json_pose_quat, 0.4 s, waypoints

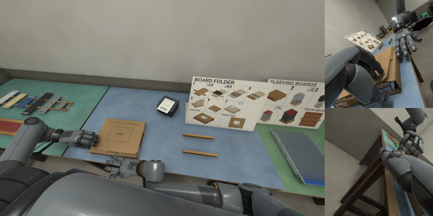R 192 223 772, 0 32 -95, 3 95 32, 28, tips 58 103 74, 33 143 97, 6 153 102, -22 144 97. L 260 441 842, 5 -50 -86, -32 81 -49, 36, tips 17 -20 123, 26 -73 125, 6 -72 124, -15 -73 121. Base. Head 12 50. Camera 125 16 1421, 63 13 -77, 21 -98 0
{"right": {"position": [0.192, 0.223, 0.772], "rotation": [0.003, -0.015, -0.986, -0.164], "gripper": 0.028, "thumb": [0.058, 0.103, 0.074], "index": [0.033, 0.143, 0.097], "middle": [0.006, 0.153, 0.102], "ring": [-0.022, 0.144, 0.097]}, "left": {"position": [0.260, 0.441, 0.842], "rotation": [0.020, 0.165, -0.951, 0.259], "gripper": 0.036, "thumb": [0.017, -0.020, 0.123], "index": [0.026, -0.073, 0.125], "middle": [0.006, -0.072, 0.124], "ring": [-0.015, -0.073, 0.121]}, "base": [0.000, 0.000, 0.000], "head": [0.210, 0.874]}

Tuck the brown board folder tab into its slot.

{"right": {"position": [0.187, 0.223, 0.780], "rotation": [0.003, -0.017, -0.986, -0.163], "thumb": [0.057, 0.104, 0.074], "ring": [-0.022, 0.144, 0.098]}, "left": {"position": [0.258, 0.441, 0.831], "rotation": [0.024, 0.166, -0.952, 0.257], "gripper": 0.035, "thumb": [0.016, -0.019, 0.123], "middle": [0.006, -0.070, 0.124]}, "head": [0.208, 0.873]}
